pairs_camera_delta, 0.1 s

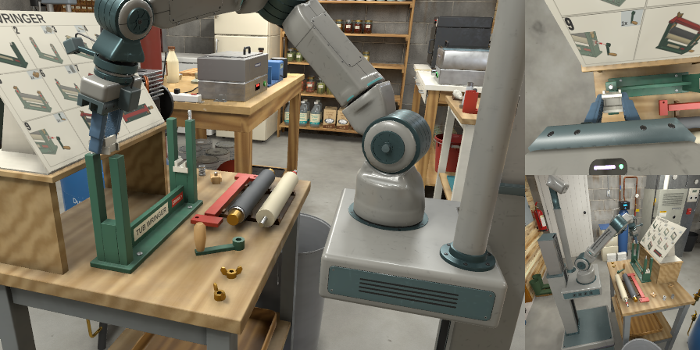R -281 -57 769, -29 87 40, 27 -33 91, 32. Base. Camera 461, 2 -94 -34

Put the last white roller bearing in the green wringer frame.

position x=+0 y=+13 z=+5 rotation rx=+0.1 ry=-0.1 rz=+0.5 grip=-4
